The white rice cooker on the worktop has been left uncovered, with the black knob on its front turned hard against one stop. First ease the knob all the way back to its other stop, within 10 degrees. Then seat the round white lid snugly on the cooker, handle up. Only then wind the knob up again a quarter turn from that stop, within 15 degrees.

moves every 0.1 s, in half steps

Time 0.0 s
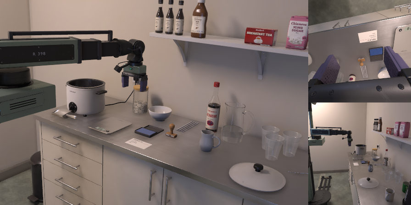C517 R484600623500600500418500557094e464552609

hold
R495500504499496498500
R488500509498488494500
R477500518496476489500
R462498530493462481500
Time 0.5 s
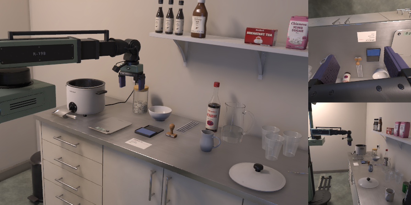C517 R481600626507600498411507544094e460552611

R454496542491450478500
R451494549491444476500
R450492554490442474500
R449488556490444474500
R449486561491444476500
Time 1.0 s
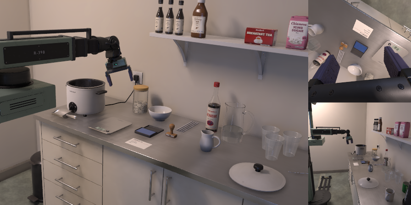C517 R467598641532595498406532492094e438552621

R448486565489442477500
R446484571488444475500
R445482573490444474500
R442480576490444474500
R439478580490444474500
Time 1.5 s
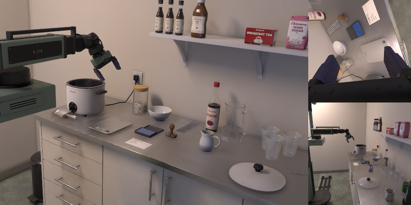C517 R451593661552585511435548441094e417551632

R438478582489444472500
R435476586488444470500
R429474588488446470500
R424474592488446470500
R421472593489446468500
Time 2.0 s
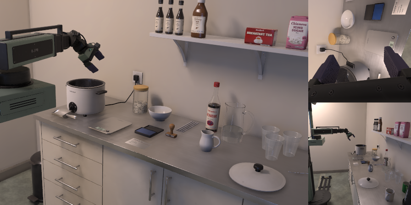C517 R434587683563572530483550415094e398551644

R414470594491446465500
R411470595491448465500
R408468594491450465500
R403466594491452465500
R401468593490454463500
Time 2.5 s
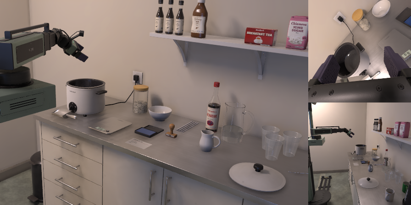C517 R405577711563553557546534418094e377552657

R400468591492456462500
R399468587494458462500
R400468580494460464500
R404472574495464465500
R424478558497472471500
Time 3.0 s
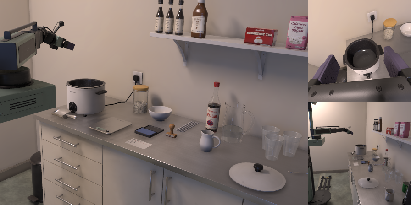C517 R378569733555537575580505440094e357552671

R451484539499480481500
R476490520501490491500
R492496507501496497500
hold
hold
hold
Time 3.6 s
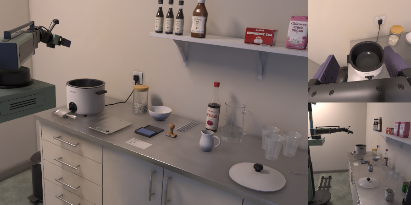C517 R373568737551533579584500446094e352552674

R502502499501502502461
R508506499498504507500
R517514495500508515500
R530528488499516530500
R538542483498522544500
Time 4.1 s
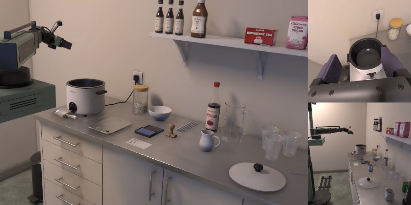C517 R376570736552538577581508441083e355552674

R540550482497526553500
R538552481496530555500
R532550479494532556500
R528548478494532556500
R522546479494532556500
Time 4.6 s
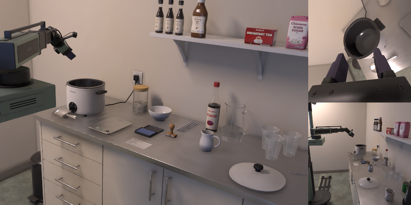C517 R386583731544565562549540423055e367551676

R518544480494532556500
R512538482494532556500
R506534483493532554500
R502528484491532555500
R499522487490530556500
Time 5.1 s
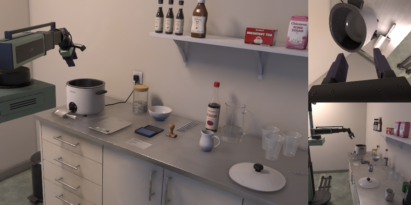C517 R389594725517587546493548413055e380552678

R496516491490530556500
R493510492490530556500
R491502495489526554500
R492496497490522547500
R495494498492516535500
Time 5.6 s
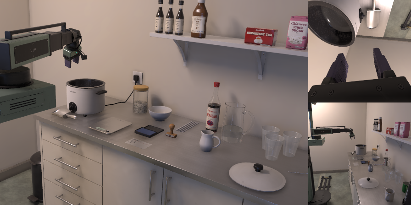C517 R387596723482591538450525417055e393552680

R497494499495510521500
R498498501497504510500
hold
hold
R500500500500500500500
hold
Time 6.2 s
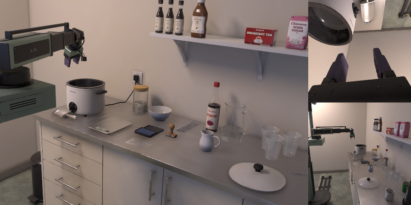C517 R387595723475590537444517419055e395552681

R500504500
R500510500e500510500
R500518500e500518500
R500526500e500526500
R500534500e502534499
